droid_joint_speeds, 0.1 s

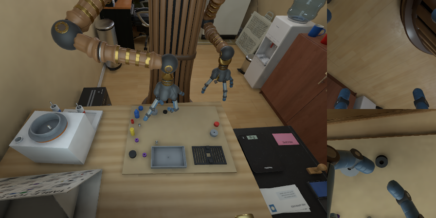R joints 40 67 -116 120 57 -81 46, 464 -68 838, 0 0 -100, 74 68 0, 36, tips 0 -28 163, 143 0 161, 0 27 162, -145 0 158. L joints 0 -46 9 138 0 -92 96, 201 323 751, 0 11 -99, 20 -97 -10, 195, tips 0 110 179, 110 0 179, 0 -110 179, -110 0 179. Torso joints 422. Base. Camera 1036 -111 1492, -65 4 -76, 1 100 4

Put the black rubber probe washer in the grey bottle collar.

[0.01, -0.11, -0.12, -0.14, -0.14, 0.10, -0.05, 0.81, 0.000, 0.000, 0.000, 0.006, 0.000, -0.013, 0.000, 0.000, 0.000, 0.000, 0.000, 0.000, 0.00, 0.00, 0.00, 0.00, 0.00, 0.00, 0.00, 0.00, 0.000, 0.000, 0.000, 0.000, 0.000, 0.000, 0.000, 0.000, 0.000, 0.000, 0.000, 0.000, 0.000, 0.000, 0.000, 0.00]
